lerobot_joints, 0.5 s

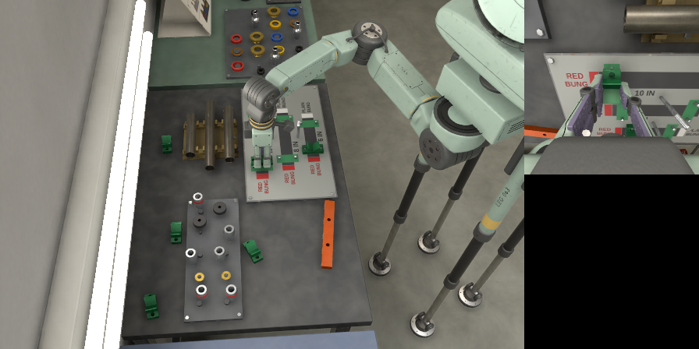R joints 92 99 -84 108 -79 92 -140, 602 -284 44, 1 1 -100, -40 -92 -1, 26. Torso joints 618. Base. Camera 998 522 1165, -26 -54 -80, -89 45 -1
{"j1.pos": 92.3, "j2.pos": 99.2, "j3.pos": -84.0, "j4.pos": 108.2, "j5.pos": -79.0, "j6.pos": 92.3, "j7.pos": -139.9, "grip.pos": 22, "t1.pos": 618.2, "forward.pos": 0.0, "left.pos": 0.0, "turn_left.pos": 0.0}

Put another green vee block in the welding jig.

{"j1.pos": 92.0, "j2.pos": 98.1, "j3.pos": -85.6, "j4.pos": 108.2, "j5.pos": -80.2, "j6.pos": 91.5, "j7.pos": -140.5, "grip.pos": 0, "t1.pos": 618.2, "forward.pos": -0.3, "left.pos": -0.1, "turn_left.pos": 0.0}
